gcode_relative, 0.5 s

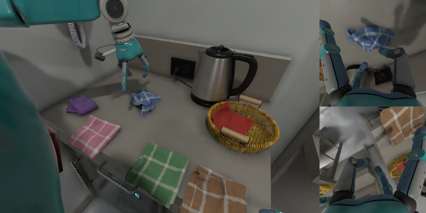R 354 -50 238, 26 22 -94, 74 57 34, 18, tips 0 -15 123, 96 0 109, 0 16 123, -96 0 109. L 400 494 258, 25 3 -97, -50 86 -10, 41, tips 0 27 123, 96 0 109, 0 -27 123, -96 0 108. Base. Head 49 38. Camera 133 65 498, 52 59 -61, 75 -66 0

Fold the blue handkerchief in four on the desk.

T1 G91 G1 X0.0 Y0.0 Z0.0 A0.0 B0.0 C0.0 S18.1
T2 G91 G1 X15.3 Y41.1 Z-43.1 A1.8 B8.6 C-16.2 S40.7
T2 M100 (middle) 0.0 1.1 0.1
